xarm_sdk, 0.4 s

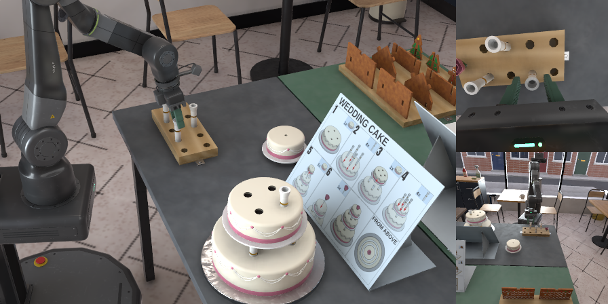R 429 128 884, 16 5 -99, 32 -95 0, 42. Base. Camera 465 -1424 1913, 6 80 -60, 100 -7 0
arm.set_servo_cartesian([429.0, 127.6, 883.6, 179.9, -9.8, 18.8])
arm.set_gripper_position(327)
base.move(0.0, 0.0, 0.0)

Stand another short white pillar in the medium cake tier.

arm.set_servo_cartesian([428.3, 126.8, 876.3, 179.9, -9.9, 18.8])
arm.set_gripper_position(165)
